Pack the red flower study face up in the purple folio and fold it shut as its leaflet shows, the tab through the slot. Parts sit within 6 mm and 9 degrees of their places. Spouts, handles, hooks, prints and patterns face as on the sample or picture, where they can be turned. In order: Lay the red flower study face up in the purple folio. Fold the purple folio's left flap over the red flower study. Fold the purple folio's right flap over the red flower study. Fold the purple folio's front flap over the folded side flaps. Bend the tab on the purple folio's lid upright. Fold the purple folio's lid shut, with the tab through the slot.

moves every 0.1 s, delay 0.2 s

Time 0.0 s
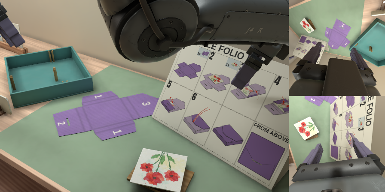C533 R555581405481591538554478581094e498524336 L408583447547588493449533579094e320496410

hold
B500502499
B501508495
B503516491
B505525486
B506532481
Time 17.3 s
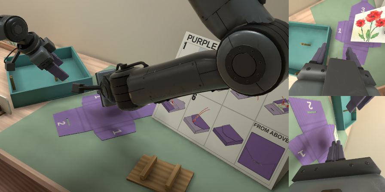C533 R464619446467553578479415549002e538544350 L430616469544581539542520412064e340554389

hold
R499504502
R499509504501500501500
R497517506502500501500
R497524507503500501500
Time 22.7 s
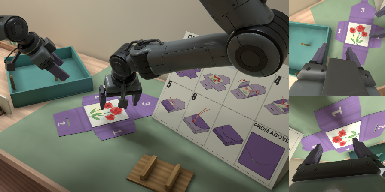C533 R476636451484592537406497466094e549550377 L430616469544581539542520412064e340554389

R504500505499483493500
R505500505499483493500
R505501505499484493500
R505502505499483493500
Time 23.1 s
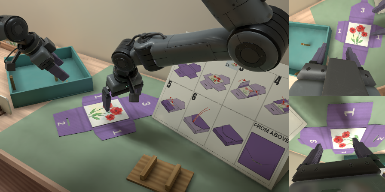C533 R478636453486594533418507443094e550550382 L430616469544581539542520412064e340554389

R504502504499483493500
R504502505499483494500
R504502505498483494500
R505502504498483494500 L501501500
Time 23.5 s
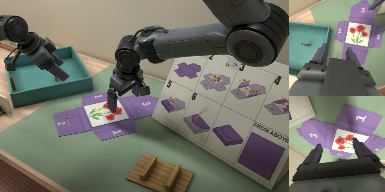C533 R480636455488595528434514426094e550551386 L430616469544581539542520412064e340554389

R505502504498483494500 L504504499498500501500
R504502504498483494500 L508508496496500503500
R505503505498483495500e501500517 L511515494493500507500
R505503504498484496500 L512518492490500509500
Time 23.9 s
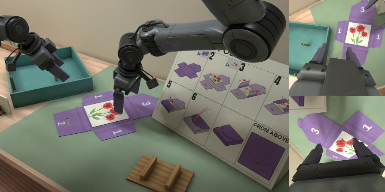C533 R482637457490597523457517411094e550552392 L431616468543582538542519411064e341555389

R504501502499490497500 L510511495493501506500
L503503498497501502500
R497501499
hold
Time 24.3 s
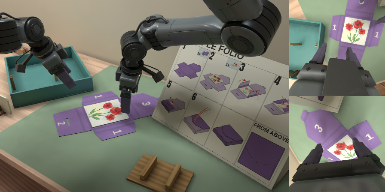C533 R485638459492598519479517404094e550552398 L436622466535589528540513409064e351561391

R501500500500499500500 L501502500499499501500
R502501501499492498500 L505511497495500505500
R503503503498485496500 L510519493490500508500
R504504505498483496500 L512523494488500510500
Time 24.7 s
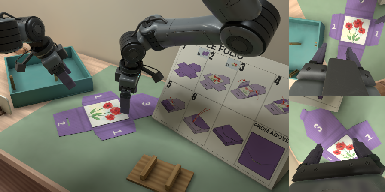C533 R484638459492598519480517403094e550552398 L436623466534590528540513409064e351561392

R504505504498483496500 L510524493488500511500
R503506502498482496500 L507525493488500511500
R502507502498482496500 L504525494488500510500
R503507501498482496500 L503523495488501510500
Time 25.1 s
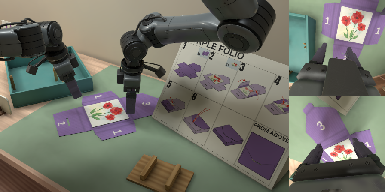C533 R486640460494599514509514401094e549552405 L441634462519598510539502408064e362571408

R502507501497483497500 L501521496490501509500
R501507501498488498500 L500515499494500506500
R500507500499493499500 L500509499497500503500
R501505499 L499505498498500501500
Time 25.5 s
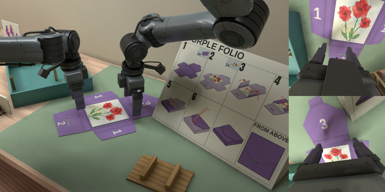C533 R487644461496600509535510407094e548552410 L442644460505600494538493408064e370573416

hold
hold
hold
R500506500 L501506500
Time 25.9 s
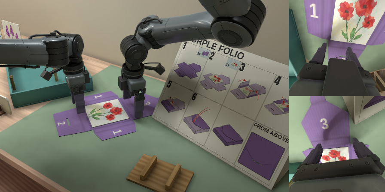C533 R487645461496600508539509408094e548552411 L441646460503600492539491408064e371573415

R501511501 L502512501
R501511500 L502511501
R500507500 L501507500
hold
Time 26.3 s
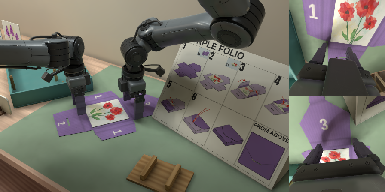C533 R487648461496600508539509408094e547553411 L442648460503600492539491408064e373573414

R499501500 L499502500
hold
hold
R498500499500499500500 L497501499500499500500
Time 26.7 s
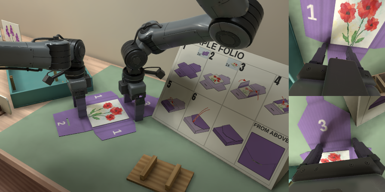C533 R487649461497600508539508408094e546553411 L442650460503600492539492408064e374573413

R495500499 L495500497
R493499498501497500500 L493500494499498500500
R491499496501496500500 L493500492499496500500
R491500496500496500500 L493500490500496500500
R490500496500496501500 L493500491500497500500
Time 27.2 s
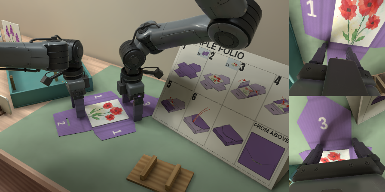C533 R485649461497600508541508409094e546554411 L440650459503600492540492409064e373573412

R490500496500496501500 L492500492500497500500
R491500496500496500500 L493500491500496500500
R491500496500496500500 L493500491500496500500
R491500497500496500500 L493500492500497500500
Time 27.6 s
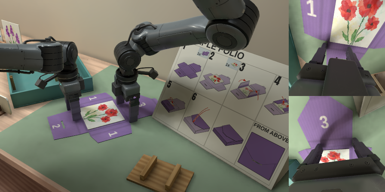C533 R481649459496600508547509412094e545555411 L437650455504600492545492411064e370571408

R492500497500496500500 L493500492500497500500e499496489
R493500497500497500500 L493500491500496500500e499496488
R496500498500498500500 L495500492500497500500
R497499499 L494500494500498500500
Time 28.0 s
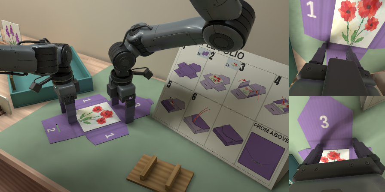C533 R477649457495600507553509416094e543556412 L434650451504600493551491414064e368569402

R498495500 L496500496500498500500
R499491499 L498500497
R498489492496499504500 L499495499
R496490483492499507500 L500491501
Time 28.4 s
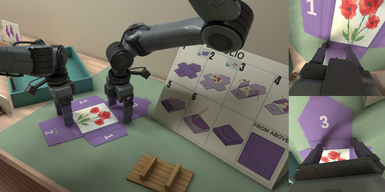C533 R476648457495600507554509416094e543556413 L432650448505600493554491416064e367568400

R493494475490499509500 L501490507499501501500
R492498471490499511500 L501491514499502503500
R494502477491500510500 L502494525498504504500
R496505484493500507500 L503497532497505505500
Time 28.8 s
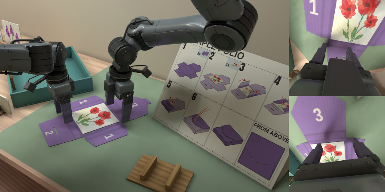C533 R473644448484599495554505416094e545555409 L432646450503600492553492416064e364571408

R498504492 L503499532498505504500
L502501527498504504500
L502504518498503503500
L502505513499503502500
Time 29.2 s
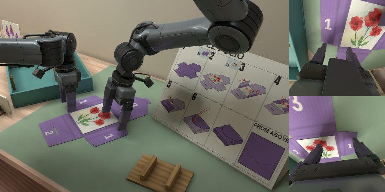C533 R472646442475596488554503416094e546555408 L433645463496599489548492412064e368574423

L501503506
L500501502
hold
hold
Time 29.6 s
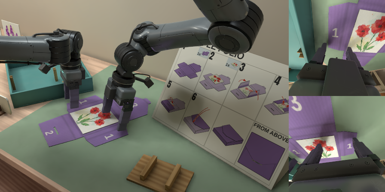C533 R472646442475596488554503416094e546555408 L433646468493599488545492411064e370575425

R499500500501500496500 L503501498501498498500
R498501499503501491500 L505502497501497496500
R497503498504501489500 L505502495501497495500
R498504498504502488500 L506502495502497495500
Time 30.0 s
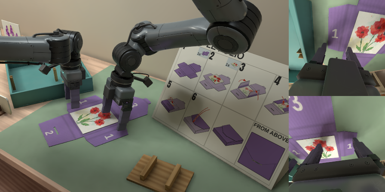C533 R472646442482598490554501416094e544556409 L435647467496599488547492412064e372574422

R500504499505502488500 L507502496502496495500
R501505500505501489500 L506503497501497495500
R501506500503501493500 L503506497501498497500
R500506501 L501508499
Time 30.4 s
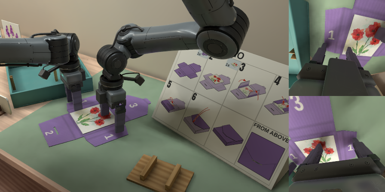C533 R471648441499600497552498415094e539559410 L437648465504599490550489414064e376573412

L500505500500500500500
R501501500
R502501500
R503501501
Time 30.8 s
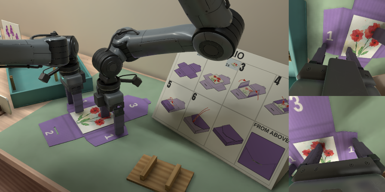C533 R471649441501600498551498414094e538560410 L437649465505600491551490415064e377572410

R504501501 L500503500
R504501501499500499500
R503501500
L500502500
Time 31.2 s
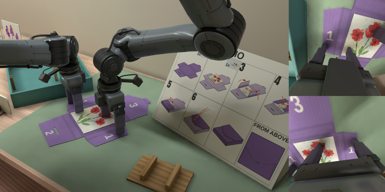C533 R472649442501600498552498414094e538560410 L437649465505600492551490415064e377572410

R502497500 L500497501
R502494500499500501500 L500493501499501500500
R500494500497500507500 L497493503498503503500
R499495500495500514500 L494496506498506506500
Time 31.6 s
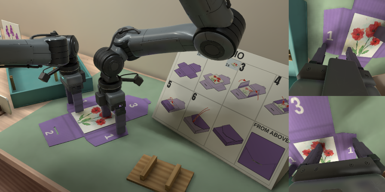C533 R472648442500600497552498414094e539560410 L437648465505599491551490415064e376573412

R498495500494500517500 L493498509498508507500
R498495500494500516500 L493498508498507507500
R498497500497500511500 L494499505499504504500
R499499500499500504500
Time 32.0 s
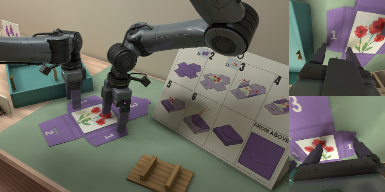C533 R472646441481598490552501414094e544556408 L435647468495599489544492410064e372574421

hold
hold
R501506501 L501504500
R501511500 L501508500
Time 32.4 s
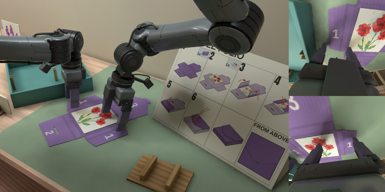C533 R471645441475596488552503414094e546555407 L434646469493599488542492410064e371575425

R500512499 L500509499
R500510499 L500507500
R500507500 L500504500
hold
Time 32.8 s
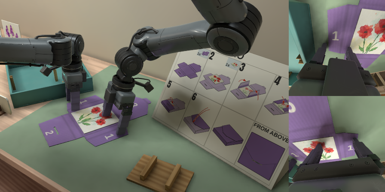C533 R472649441475596488552503414094e545555407 L434649469493599488542492410064e373575424

L499503501
hold
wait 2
Le497499497
Le494499496
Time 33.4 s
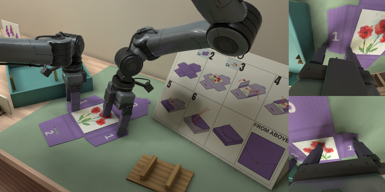C533 R472649441475596488552503414094e545556407 L434650469493599489542493410064e373575424

Le495499496
hold
Le497500497
hold
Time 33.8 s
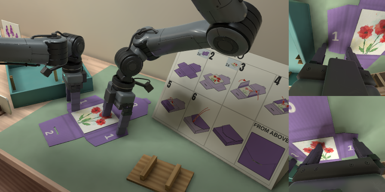C533 R472649441475596488552503414094e545555407 L434650469493599489542493410064e370574423

Le499499497
hold
hold
hold
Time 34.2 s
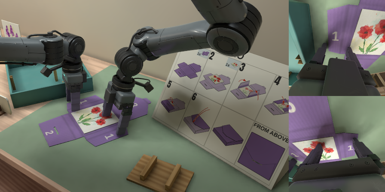C533 R472649441475596488552503414094e545555407 L434650469493599489542493410064e368574423

L502502496
L504501493
L504499492500500497500e497499496
L503497495501500493500e491498490
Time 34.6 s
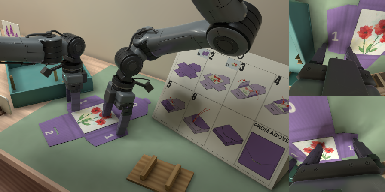C533 R472649441475596488552503414094e545555407 L434650468492599489543494410064e368574423

L502496495503500488500
L502496495505498486500
L500496499504492491500
L503496502501486496500
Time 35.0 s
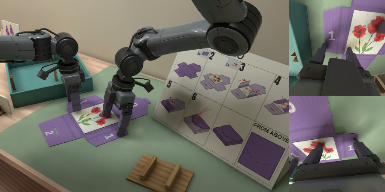C533 R472649441475596488552503415094e545556407 L436648466508600495543492410064e361573417

L504497502499488492500
L502497502498493486500
L499497501497495486500
L499496503497495488500e531492472
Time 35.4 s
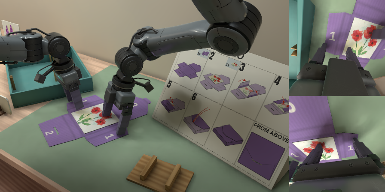C533 R472649441475596488552503415094e545555407 L437647467522597496555484418064e365570406

L499498502499497493500e519495486
L498500501500499498500
L499500500
hold
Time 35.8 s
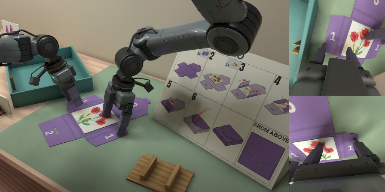C533 R472649441475596488552503415094e545555407 L437646467533594495557476421064e374568398

L499500501500501501500
L496502504502504505500
L493504506504508509500
L493504505503508510500
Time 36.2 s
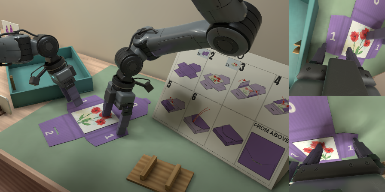C533 R472649441475596488552503415094e545555407 L437646468532595495556477421064e373568399

L496504501500506510500
L498503500499506509500
L498503500499506509500
L498503500497505510500
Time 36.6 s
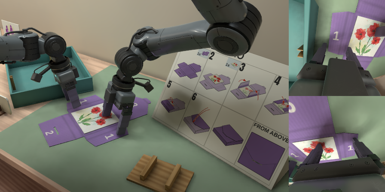C533 R472649441475596488552503415094e545555407 L435647469517598495550487414064e364571409

L498504500496504511500
L499504500497504511500
L498503499497504510500
L501501495498503506500
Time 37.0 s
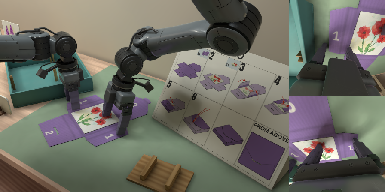C533 R472649441475596488552503415094e545555407 L434649469498599490544492411064e366574420

L505501491
L503499493501500498500
L502497494502500493500
L502496494504499488500
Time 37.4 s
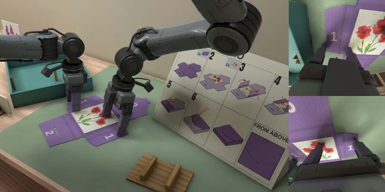C533 R472649441475596488552503415094e545555407 L435649468493599490543494410065e366574423

L503496495505498486500
L505497496503492490500
L507497497501487495500
L506497498499489491500
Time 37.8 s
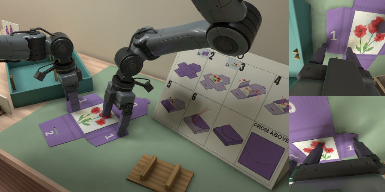C533 R472649441475596488553503415094e545555407 L435648467509600497548493412065e360572417

L505496498497493485500
L503496498496495484500
L502497499496495486500
hold
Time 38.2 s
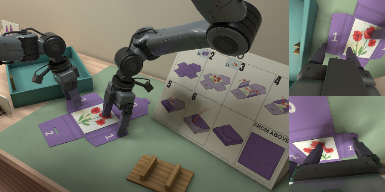C533 R472649441475596488553503415094e545555407 L436646468526596497557482420065e367570403

L501500497499499497500
hold
hold
hold
